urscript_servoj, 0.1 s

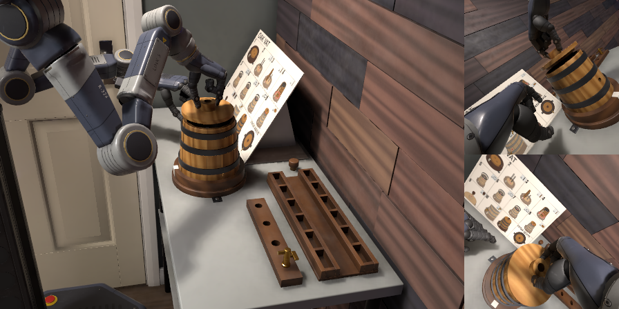R joints 22 36 -64 115 12 -99 41, 439 -41 211, 0 0 -100, 98 18 0, 20, tips 15 22 124, 15 69 125, 6 45 63, -10 43 56, -22 42 51. L joints 24 -22 -9 110 65 -52 -78, 415 109 117, 47 -33 -82, -67 47 -58, 37, tips 15 -11 125, 15 -83 125, 6 -43 74, -10 -40 66, -22 -39 60. Torso joints 708. Base. Camera 236 -1140 703, 21 84 -50, 97 -22 3
servoj([0.3870, 0.6322, -1.1112, 2.0048, 0.2032, -1.7314, 0.7092]) # right
rq_move(201) # right
set_thumb([0.015, 0.022, 0.124]) # right
set_index([0.015, 0.069, 0.125]) # right
set_middle([0.006, 0.045, 0.063]) # right
set_ring([-0.010, 0.043, 0.056]) # right
set_little([-0.022, 0.042, 0.051]) # right
servoj([0.4216, -0.3856, -0.1538, 1.9230, 1.1415, -0.9122, -1.3614]) # left
rq_move(157) # left
set_thumb([0.015, -0.011, 0.125]) # left
set_index([0.015, -0.083, 0.125]) # left
set_middle([0.006, -0.043, 0.074]) # left
set_ring([-0.010, -0.040, 0.066]) # left
set_little([-0.022, -0.039, 0.060]) # left
set_torso([0.708])
set_base([0.000, 0.000, 0.0000])

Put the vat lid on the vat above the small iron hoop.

servoj([0.3815, 0.6363, -1.1154, 1.9963, 0.1964, -1.7334, 0.7089]) # right
rq_move(242) # right
set_thumb([0.017, 0.043, 0.118]) # right
set_index([0.018, 0.048, 0.118]) # right
set_ring([-0.011, 0.042, 0.056]) # right
rq_move(156) # left
set_middle([0.006, -0.043, 0.075]) # left
set_little([-0.020, -0.039, 0.060]) # left
set_base([0.000, 0.000, 0.0002])
